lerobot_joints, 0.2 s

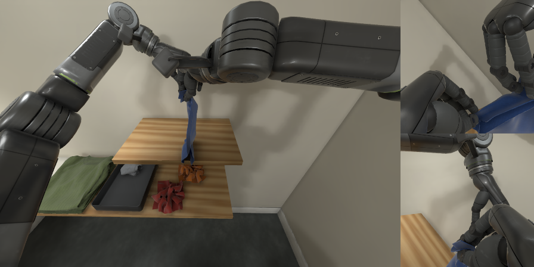R joints 127 28 -89 112 66 -63 72, 446 44 579, 44 24 -86, 76 41 50, 0, tips 14 37 125, 23 49 125, 4 53 126, -13 47 122, -28 49 109. L joints 105 21 -63 52 119 -84 -39, 544 45 579, 4 -29 -96, -14 95 -29, 0, tips 17 -39 124, 23 -51 126, 4 -49 124, -13 -47 121, -27 -49 109. Torso joints 399. Base. Head 0 35. Camera 81 1 707, 81 0 -58, 0 -100 0
{"right_j1.pos": 127.1, "right_j2.pos": 27.8, "right_j3.pos": -88.7, "right_j4.pos": 112.1, "right_j5.pos": 65.8, "right_j6.pos": -62.7, "right_j7.pos": 72.0, "right_grip.pos": 0, "right_thumb_x.pos": 14.1, "right_thumb_y.pos": 37.5, "right_thumb_z.pos": 124.6, "right_index_x.pos": 23.4, "right_index_y.pos": 49.1, "right_index_z.pos": 125.3, "right_middle_x.pos": 4.5, "right_middle_y.pos": 52.7, "right_middle_z.pos": 126.3, "right_ring_x.pos": -12.8, "right_ring_y.pos": 47.3, "right_ring_z.pos": 122.0, "right_little_x.pos": -27.6, "right_little_y.pos": 49.2, "right_little_z.pos": 109.1, "left_j1.pos": 104.8, "left_j2.pos": 20.6, "left_j3.pos": -62.8, "left_j4.pos": 52.5, "left_j5.pos": 119.1, "left_j6.pos": -83.7, "left_j7.pos": -39.1, "left_grip.pos": 0, "left_thumb_x.pos": 16.8, "left_thumb_y.pos": -38.7, "left_thumb_z.pos": 124.4, "left_index_x.pos": 23.1, "left_index_y.pos": -51.1, "left_index_z.pos": 125.7, "left_middle_x.pos": 3.9, "left_middle_y.pos": -48.6, "left_middle_z.pos": 124.1, "left_ring_x.pos": -12.7, "left_ring_y.pos": -47.0, "left_ring_z.pos": 121.5, "left_little_x.pos": -27.2, "left_little_y.pos": -48.5, "left_little_z.pos": 109.3, "t1.pos": 398.9, "forward.pos": 0.0, "left.pos": 0.0, "turn_left.pos": 0.0, "pan.pos": 0.1, "tilt.pos": 35.4}

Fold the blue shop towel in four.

{"right_j1.pos": 125.8, "right_j2.pos": 32.0, "right_j3.pos": -89.2, "right_j4.pos": 115.6, "right_j5.pos": 64.8, "right_j6.pos": -61.9, "right_j7.pos": 71.3, "right_grip.pos": 0, "right_thumb_x.pos": 17.1, "right_thumb_y.pos": 58.8, "right_thumb_z.pos": 116.5, "right_index_x.pos": 20.1, "right_index_y.pos": 37.5, "right_index_z.pos": 120.7, "right_middle_x.pos": 4.6, "right_middle_y.pos": 45.4, "right_middle_z.pos": 122.1, "right_ring_x.pos": -12.8, "right_ring_y.pos": 47.2, "right_ring_z.pos": 122.0, "right_little_x.pos": -27.5, "right_little_y.pos": 49.7, "right_little_z.pos": 109.1, "left_j1.pos": 104.3, "left_j2.pos": 18.8, "left_j3.pos": -64.5, "left_j4.pos": 53.7, "left_j5.pos": 118.5, "left_j6.pos": -81.2, "left_j7.pos": -38.0, "left_grip.pos": 0, "left_thumb_x.pos": 16.8, "left_thumb_y.pos": -57.3, "left_thumb_z.pos": 117.5, "left_index_x.pos": 20.1, "left_index_y.pos": -40.0, "left_index_z.pos": 121.1, "left_middle_x.pos": 4.3, "left_middle_y.pos": -45.4, "left_middle_z.pos": 122.3, "left_ring_x.pos": -12.7, "left_ring_y.pos": -47.8, "left_ring_z.pos": 121.4, "left_little_x.pos": -27.1, "left_little_y.pos": -49.2, "left_little_z.pos": 109.3, "t1.pos": 398.9, "forward.pos": 0.0, "left.pos": -0.2, "turn_left.pos": 0.0, "pan.pos": 0.1, "tilt.pos": 35.4}
